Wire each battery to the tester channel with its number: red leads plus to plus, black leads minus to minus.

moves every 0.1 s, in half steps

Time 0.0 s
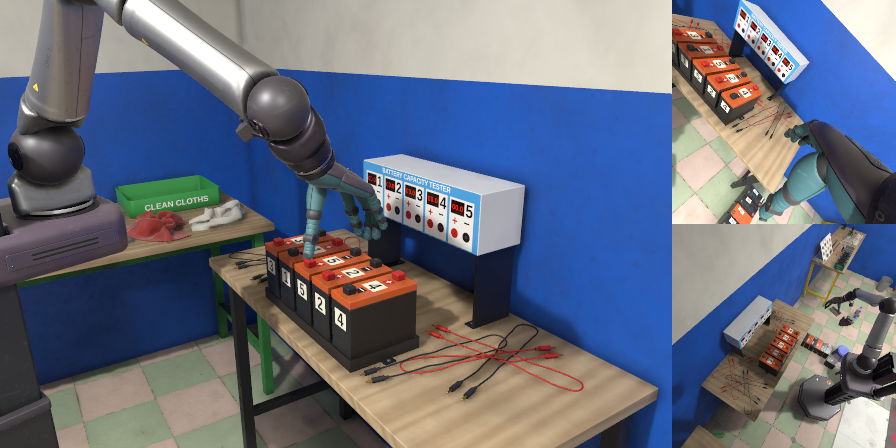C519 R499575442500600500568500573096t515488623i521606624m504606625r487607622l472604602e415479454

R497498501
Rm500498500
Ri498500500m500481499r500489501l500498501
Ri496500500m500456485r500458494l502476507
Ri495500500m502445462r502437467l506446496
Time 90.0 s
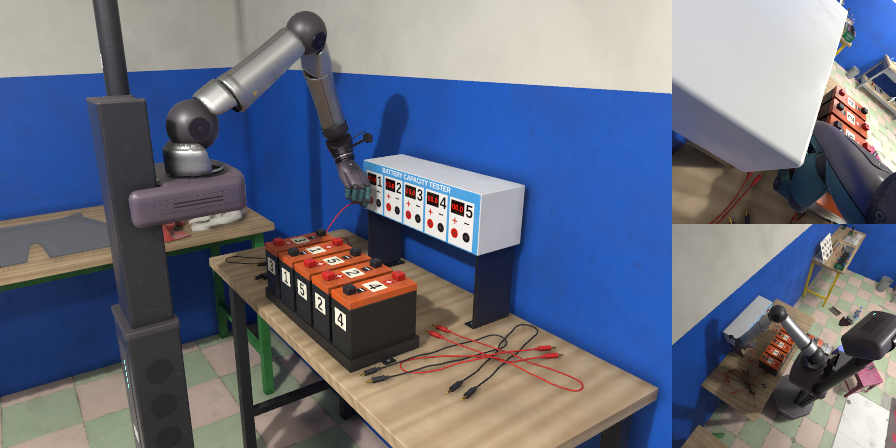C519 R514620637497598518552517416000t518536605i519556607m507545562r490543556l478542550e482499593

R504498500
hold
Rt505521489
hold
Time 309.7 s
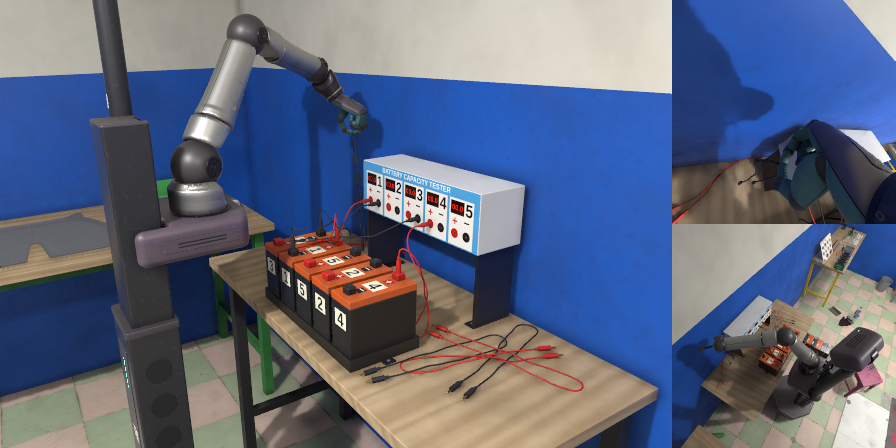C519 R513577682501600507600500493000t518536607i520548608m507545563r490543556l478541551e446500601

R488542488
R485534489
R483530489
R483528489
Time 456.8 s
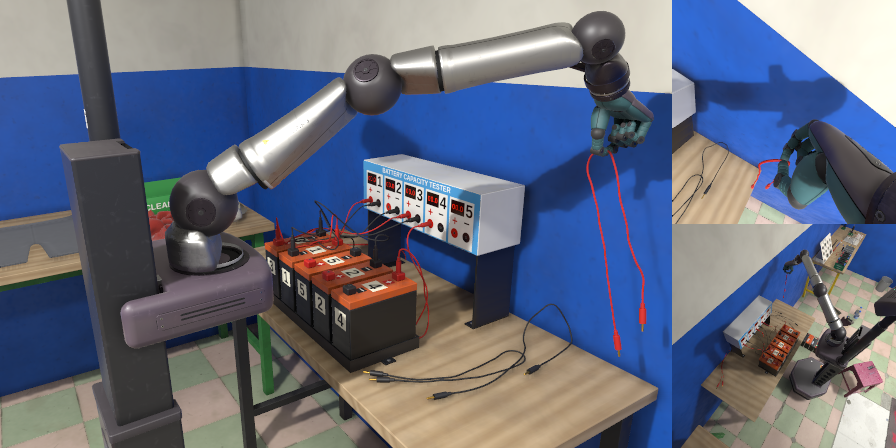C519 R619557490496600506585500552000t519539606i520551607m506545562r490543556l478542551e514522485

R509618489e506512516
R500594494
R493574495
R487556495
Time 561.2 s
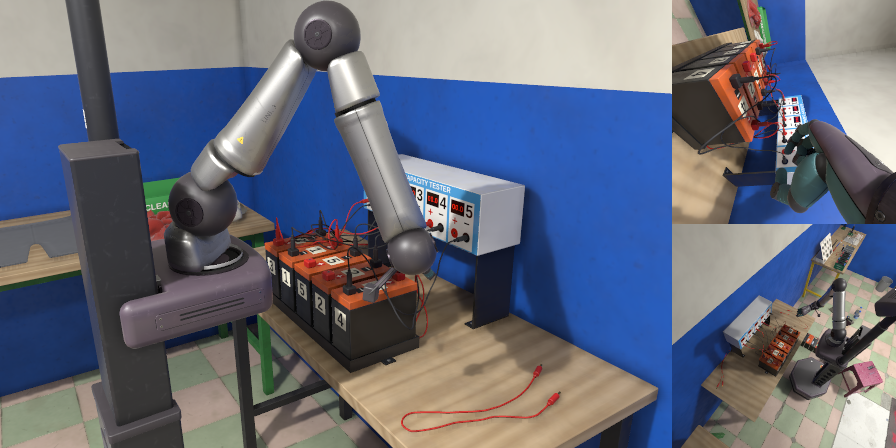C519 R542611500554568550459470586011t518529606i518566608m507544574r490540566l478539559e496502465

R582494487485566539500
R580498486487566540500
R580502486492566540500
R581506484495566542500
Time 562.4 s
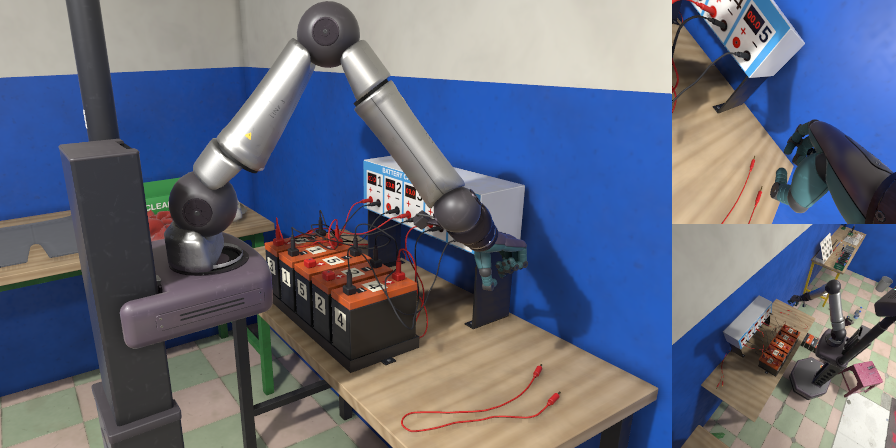C519 R578618491521598503570483569011t518529606i518566608m507544574r490540566l478539559e498503478

R565542484515570526500
R563548485517570522500
R559554488517572520500
R554560490518574519500
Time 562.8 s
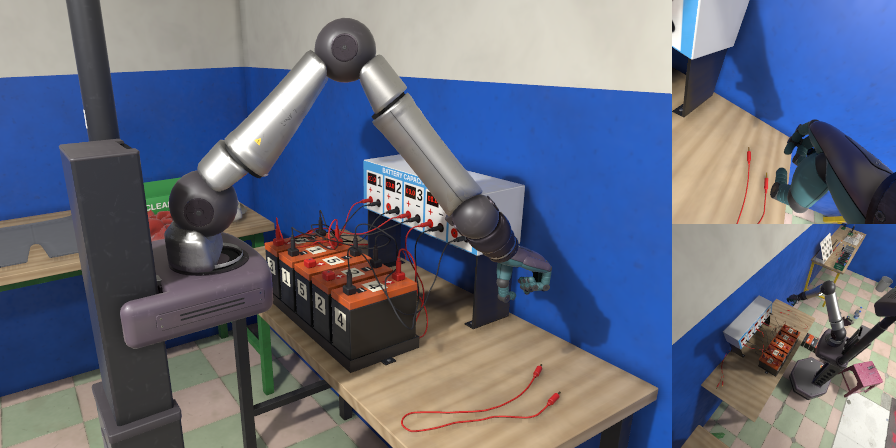C519 R588626489508599506592490537011t518529606i518566608m507544574r490540566l478539559e504509481

R551566498517574516500
R544574503512576512500
R537580509505574509500
R530590517500576506500
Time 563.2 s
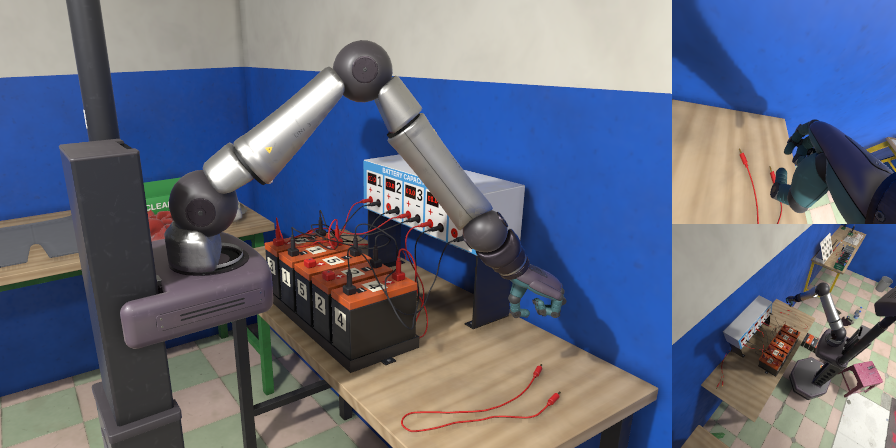C519 R595635489504599511600496502011t518529606i518566608m507544574r490540566l478539559e511518486

R525596524495574507500
R518598529493570506500
R512594529494564504500
R503582523497554503500
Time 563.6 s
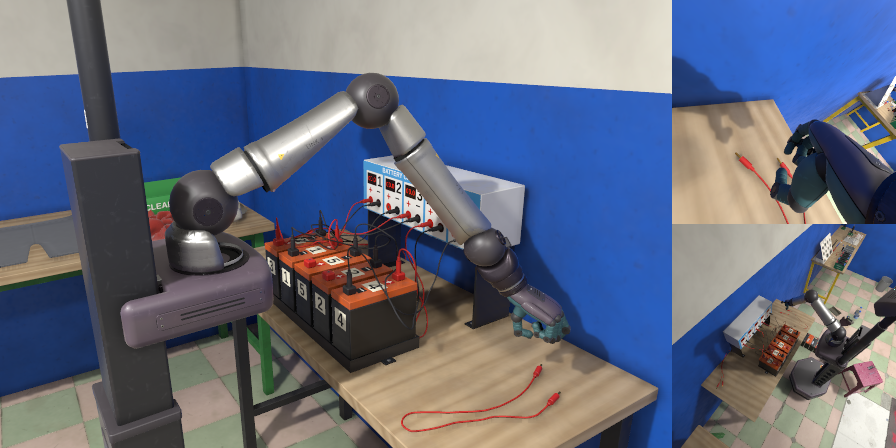C519 R599652493503600508592500460011t518529606i518566608m507544574r490540566l478539559e515532504

R500566515497542501500e512570549
R499544508498526499500
R498526504498516499500
hold
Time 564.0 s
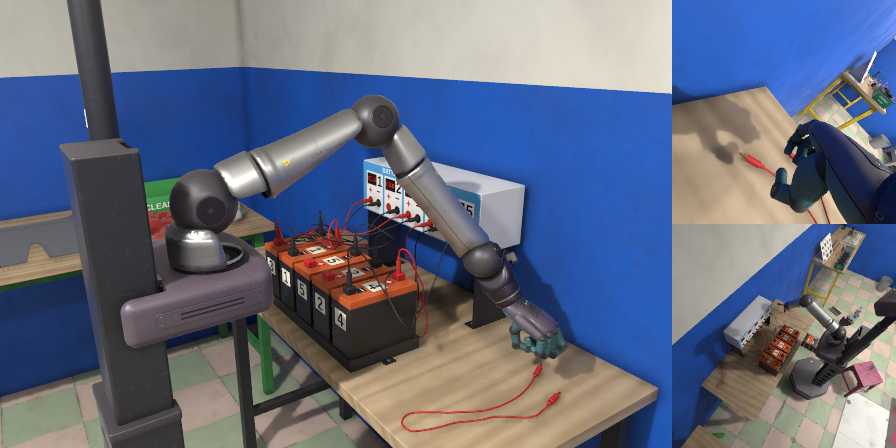C519 R599661495504600506583500444011t518529606i518566608m507544574r490540566l478539559e516541510

hold
hold
hold
R507518509500498500500
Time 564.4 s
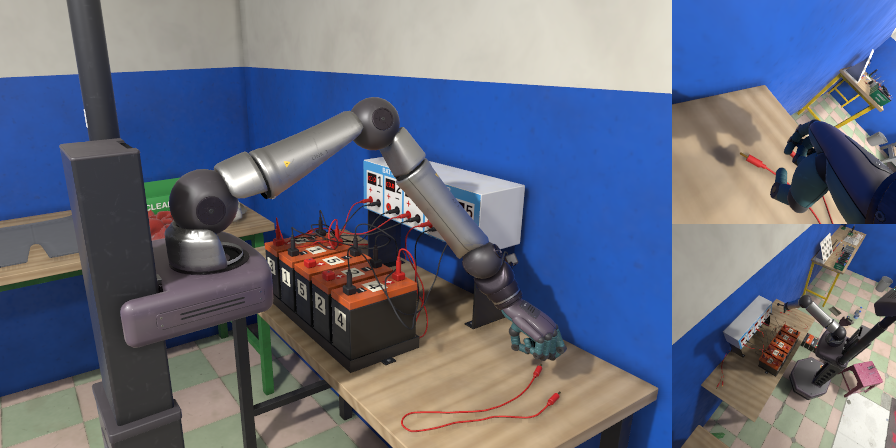C519 R599662495505600506582499443011t518529606i518566608m507544574r490540566l478539559e516542511

R514538519
R518564525500496500500
R520576526
R514572519
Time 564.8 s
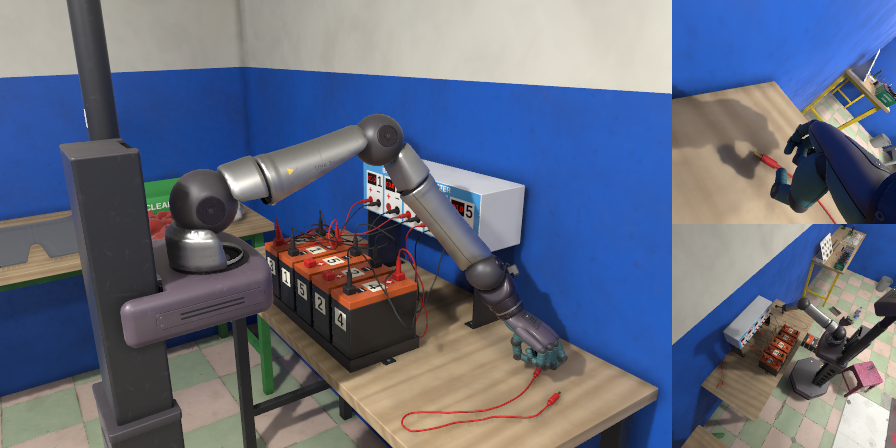C519 R602671499504600505583500444011t518529606i518566608m507544574r490540566l478539559e519550512

R506556511
R501534503
hold
R500506500
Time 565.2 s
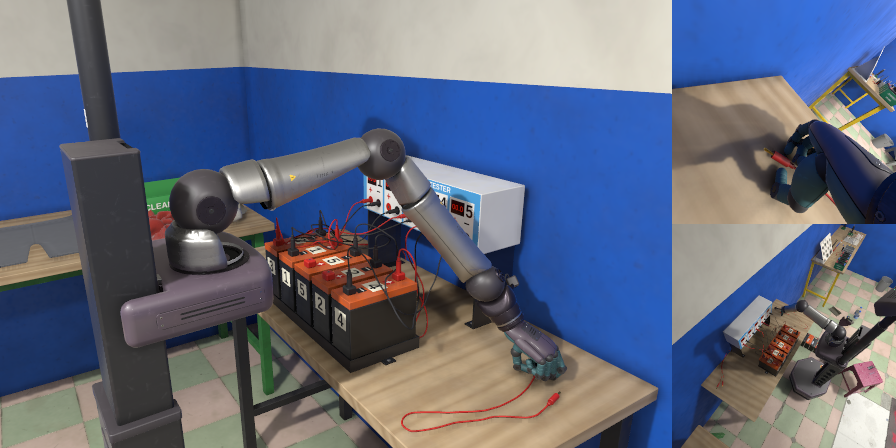C519 R603677500504600505583500444011t518529606i518566608m507544574r490540566l478539559e520557512

hold
hold
Rt500499500i499500500
Rt500505500i500495500
hold
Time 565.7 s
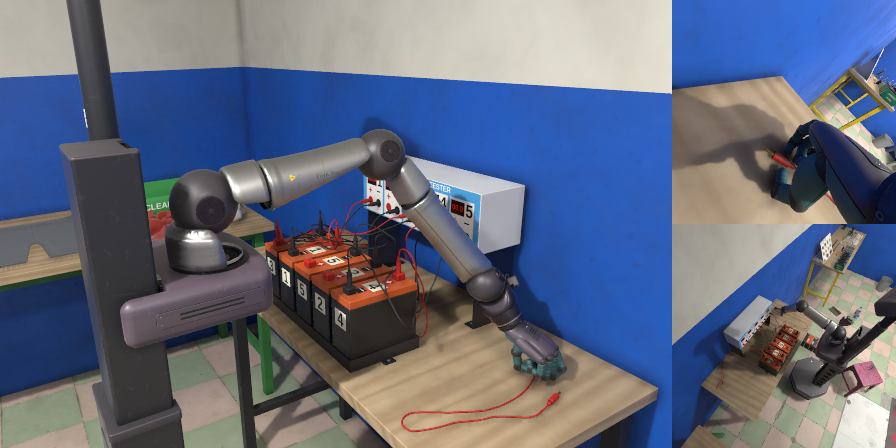C519 R603677500504600506583499444008t517530606i518564607m507544574r490540566l478539559e520557512

Rt500504500
Ri500495500
Rt500501500
Rt500502500i500496500
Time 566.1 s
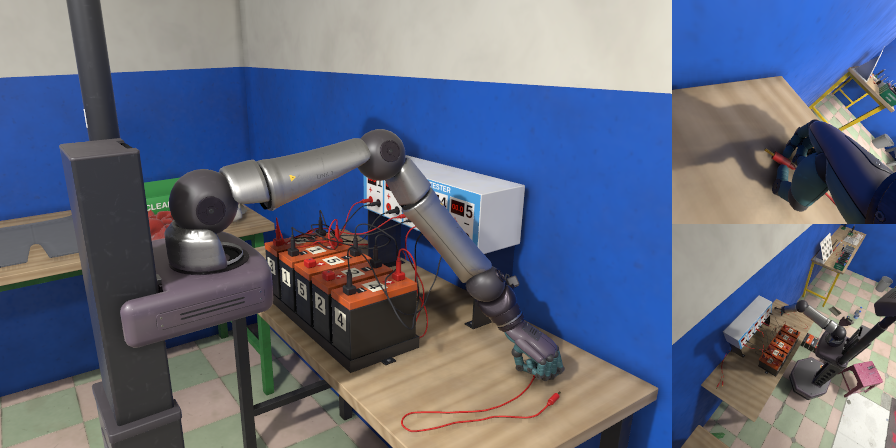C519 R603677500505600506583499444003t517533606i518559607m507544574r490540566l478539559e520557512

Rt500503500i500496500
Rt501503498i501496498
Rt502512493i503488493m500500497r500500498l501500498
Rt503521487i504481486r500500497
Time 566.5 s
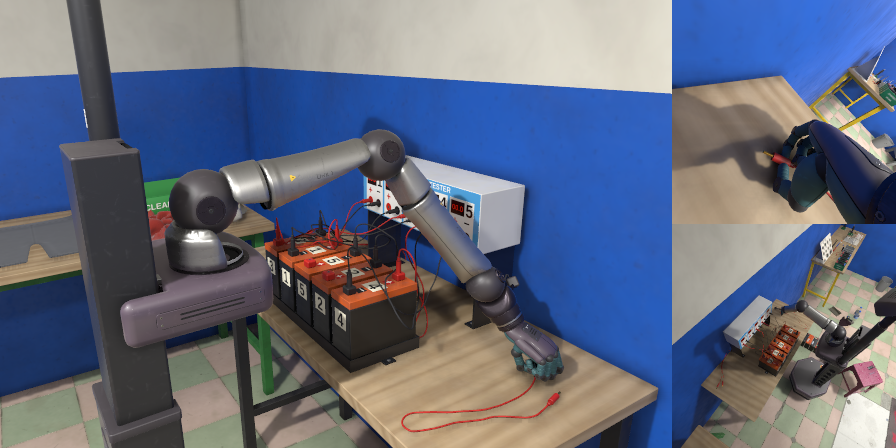C519 R603677500504600505583499444000t518535605i521557607m507544573r490540565l478539559e520558513

Rt503522486i502480485m500500497l501501497
Rt504523486i499480486m500500497r500500497
R498500499i503479486m500500497r500500497l501500498
R499502497t506522487m500500497l500500498
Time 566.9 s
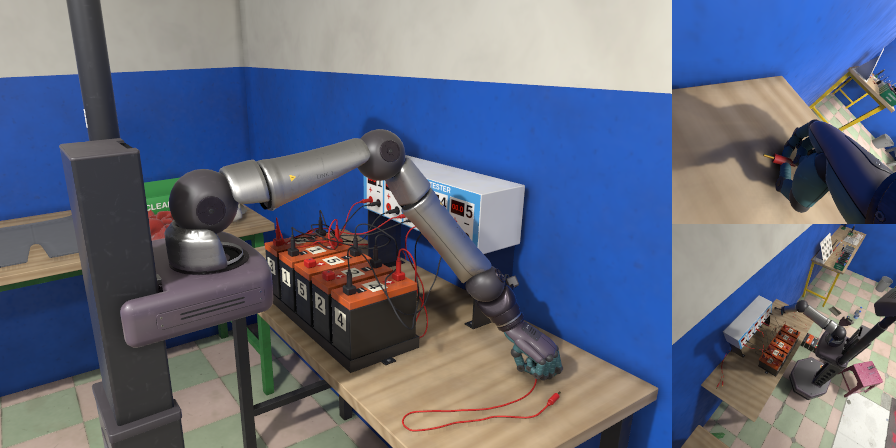C519 R603677500505600506583499444000t515537605i519556607m507544569r490540561l479540556e520557513

Rm500500497r500500497l500500498
R497504497
Rt506522486i505479484m500500497r500501497l500501498
R497502497
hold
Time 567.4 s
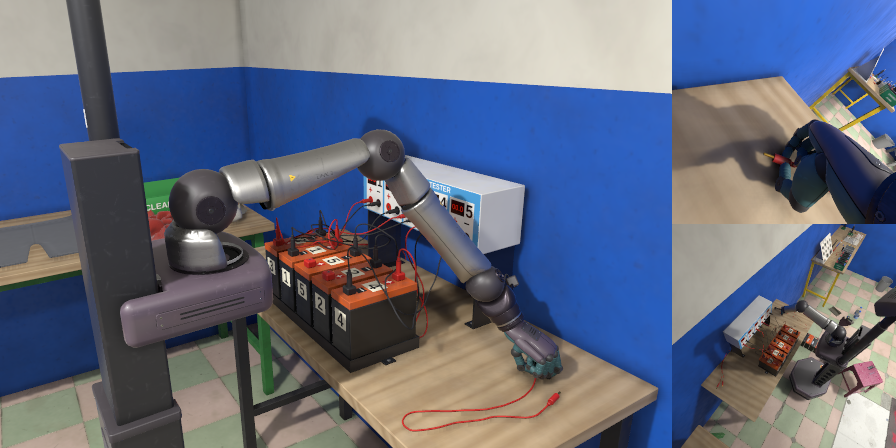C519 R603677500505600506583499444000t516537605i519556607m507544565r491541558l479540553e520558513

Rm500501498r499501498l500501498
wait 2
R497492497t506522486r500502499
R497478497
R494452498
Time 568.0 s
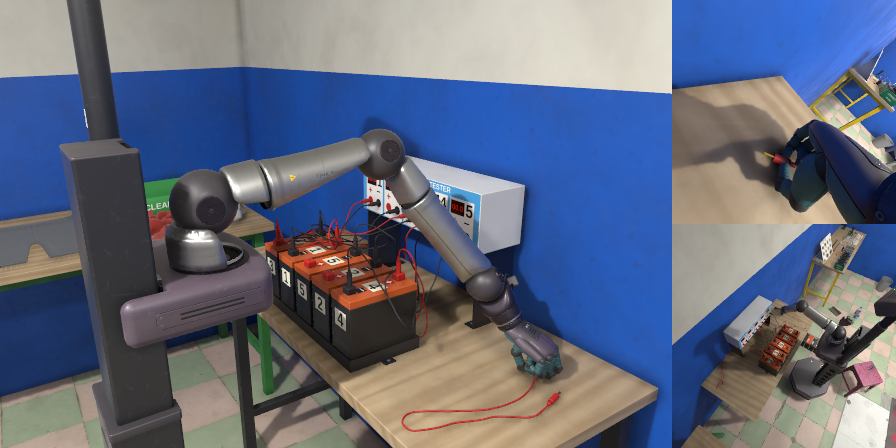C519 R603676500504600505583499444000t516537605i519556607m507545563r490543556l478542551e520557513

R492424499502500501500
R477392503504502500500
R462370508507506499500
R444354515510510498500
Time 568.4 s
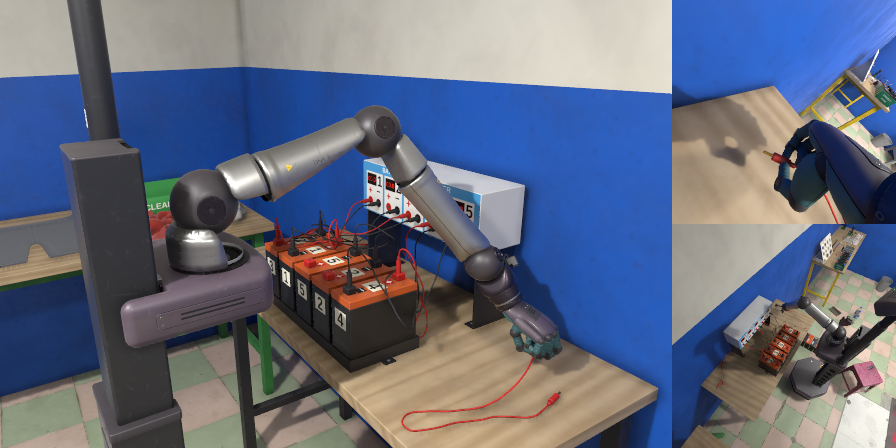C519 R600662500505600507582500443000t517537605i519556607m507545563r490543556l478542551e516543512

R434348522510512498500e429356498
R425348533512512497500e417360495
R421352543513514495500e409368494
R420356555513516495500
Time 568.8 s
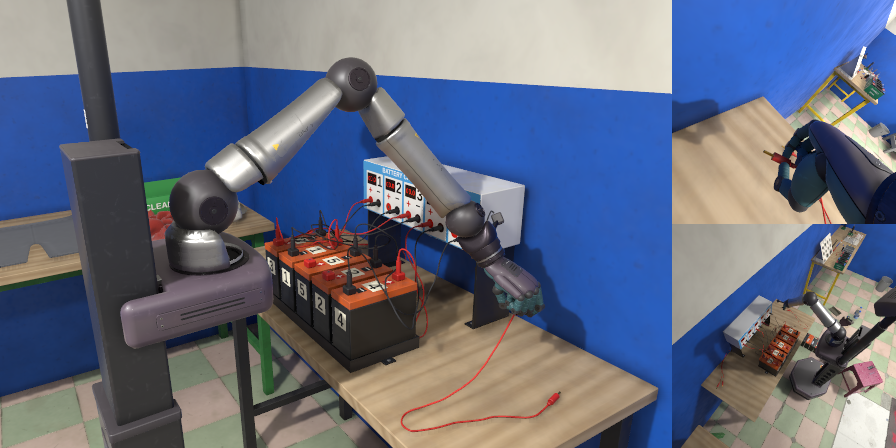C519 R592642504507599512579502439000t517537605i519556607m507545563r490543556l478542551e504521513

R420360566512518492500
R421368579510518491500
R420376592508520491500
R421386604504522491500
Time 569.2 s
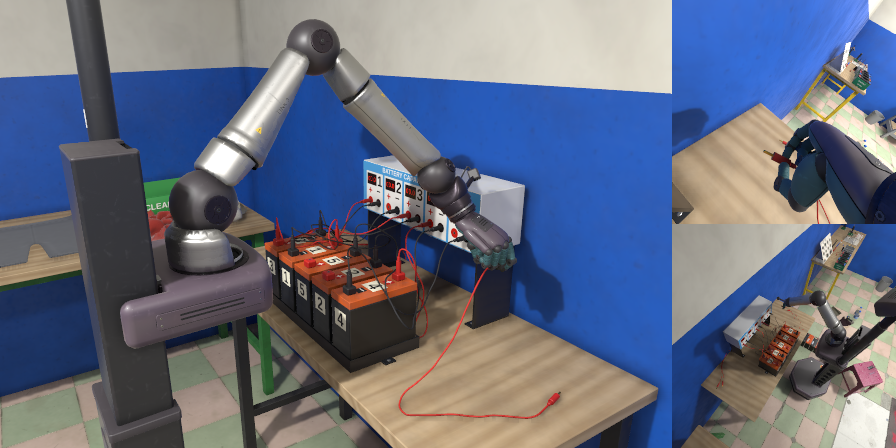C519 R580620515513598517573502432000t517537605i519556607m507545563r490543556l478542551e487506514

R423400615499524491500
R425422627494526493500e425482540
R428446635489528495500
R430480629481530499500
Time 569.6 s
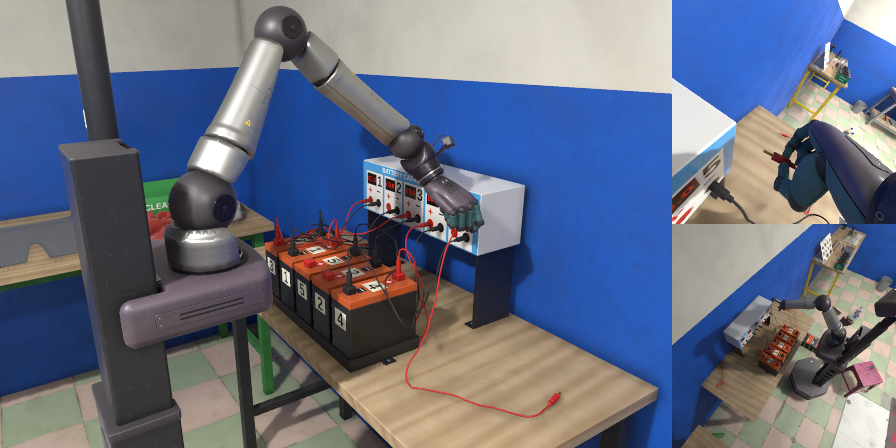C519 R568606532520597515564499423000t518537605i519556607m507545563r490543556l478542551e473501520

R432512615475528502500
R434548589473526508500
R439572563472522510500
R451580534478516510500
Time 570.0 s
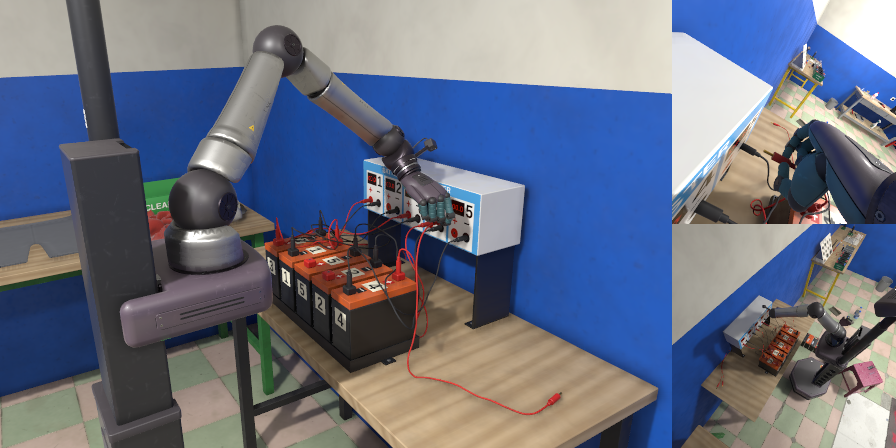C519 R558608549520598500552489415000t518537605i519556607m507545563r490543556l478542551e471510533

R466572514483508508500
R480552502491504507500
R490530498
R496514498
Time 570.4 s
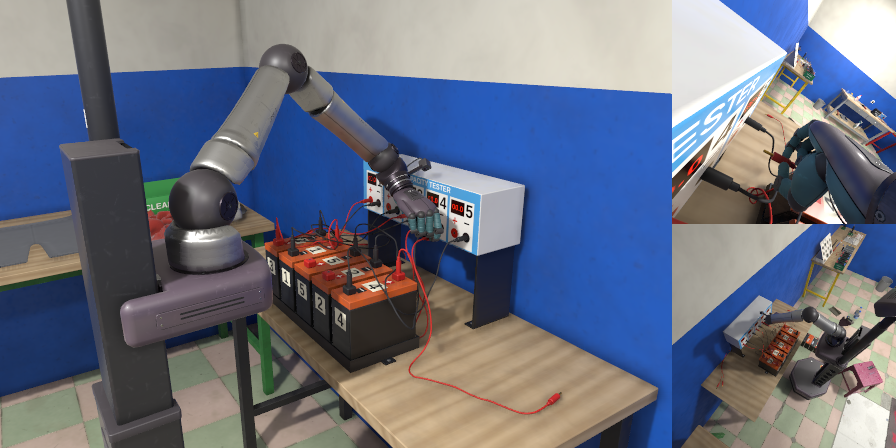C519 R552618552515598490548484414000t518537605i519556607m507545563r490543556l478542551e473518539

hold
hold
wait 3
R500498496
hold
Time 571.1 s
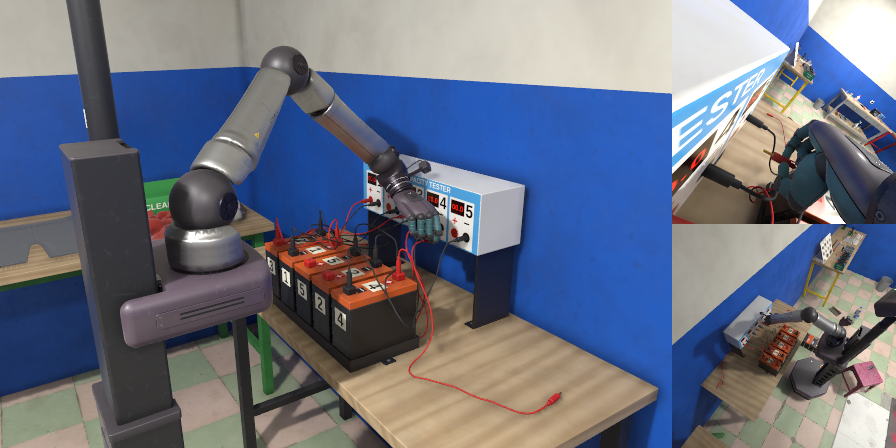C519 R552620552514598489548484414000t518537605i519556607m507545563r490543556l478542551e473518539

hold
R517496507507502503500
R533494518515504506500
R548496529519506510500
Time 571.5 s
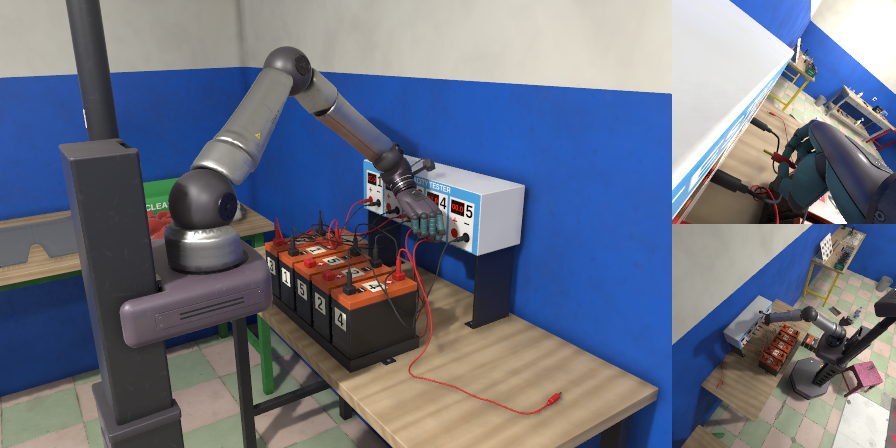C519 R555619554512599493547488413000t518537605i519556607m507545563r490543556l478542551e475518539

R552496531519506510500
R544498525516504509500
R533498518
R520498509
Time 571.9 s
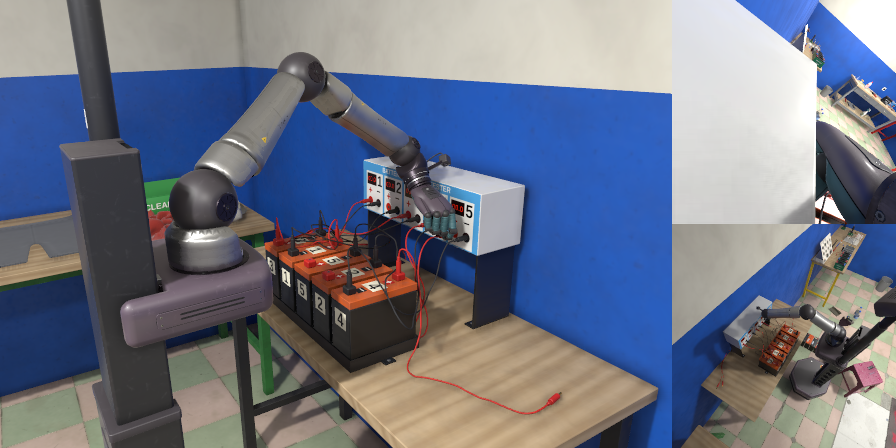C519 R561619559508600500545497411000t518537605i519556607m507545563r490543556l478542551e481521537

hold
R504498502
hold
hold
Rt504522487i505478483
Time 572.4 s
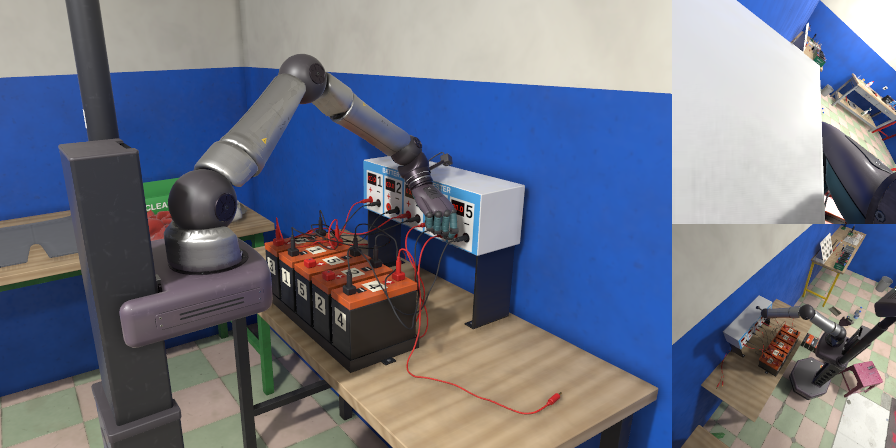C519 R562619559507600501545497411000t518537605i519556607m507545563r490543556l478542551e482522537

R503498499
hold
hold
R497498497
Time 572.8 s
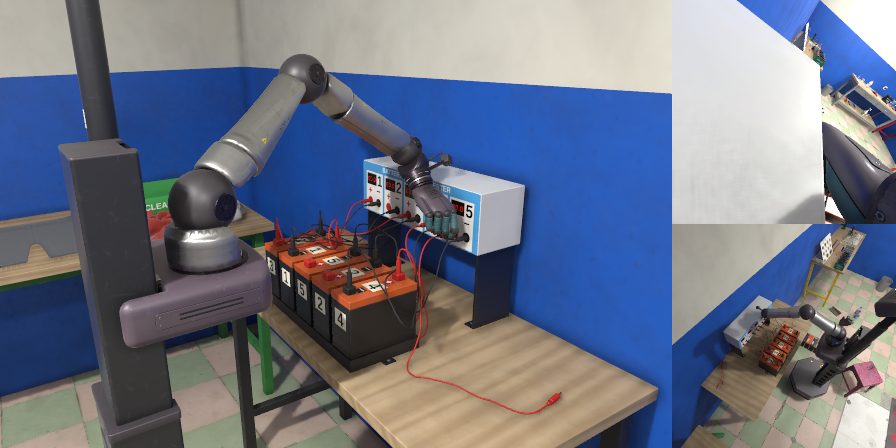C519 R562619559507600501545497411000t518537605i519556607m507545563r490543556l478542551e482522537

R491498492
R487496490
R487496490
R492494494
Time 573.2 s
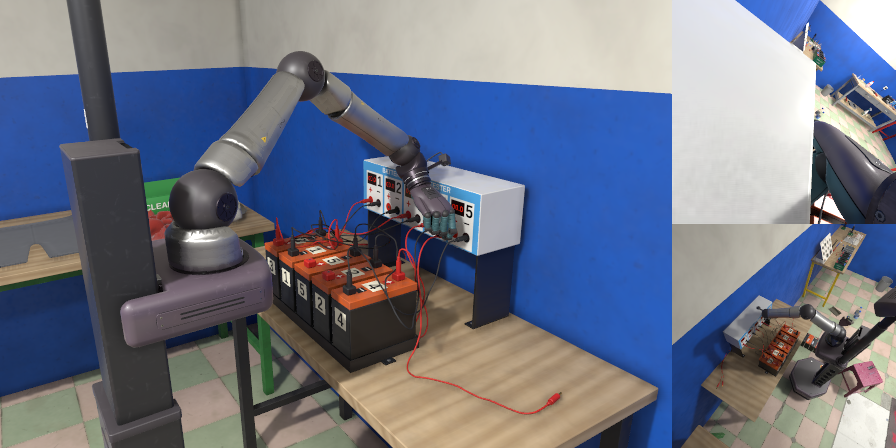C519 R560619558508600501545497411000t518537605i519556607m507545563r490543556l478542551e481521537

R498496499
R504496502
R509498504
R507498503
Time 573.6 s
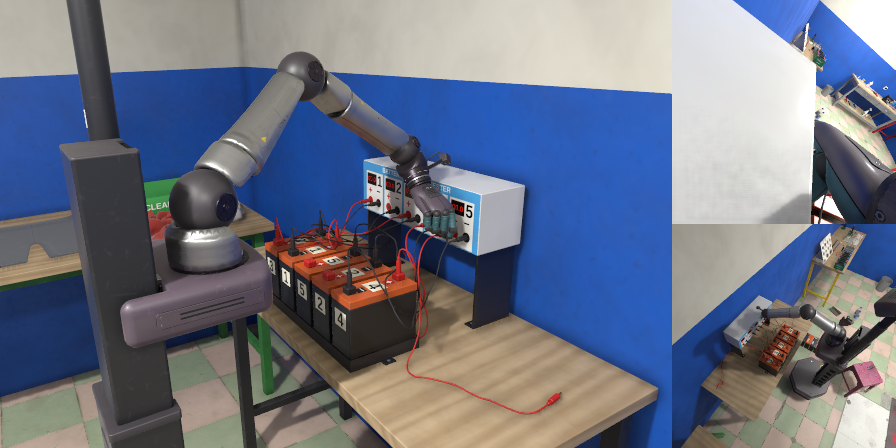C519 R561619559508600501545497411000t518537605i519556607m507545563r490543556l478542551e481521537

R506498500
hold
hold
hold
R503498499
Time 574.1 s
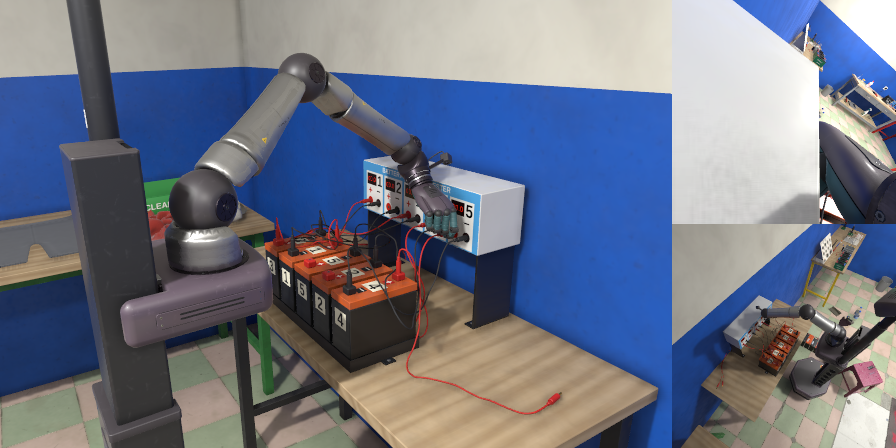C519 R562619559508600501545497411000t518537605i519556607m507545563r490543556l478542551e482522537

R504498500
hold
hold
hold
